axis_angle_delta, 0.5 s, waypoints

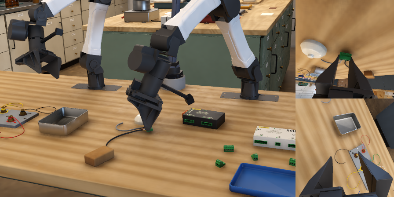R 324 -342 127, 54 34 -77, 84 -31 45, 75. L 445 49 21, 20 -41 -89, 90 44 0, 30. Camera 1512 430 479, -89 -32 -32, -32 95 -4

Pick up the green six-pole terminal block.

right position: 0.0 0.0 0.0
left position: 0.0 -0.1 0.0; rotation: -0.93 0.05 -0.37 0.3; gripper: 4.6
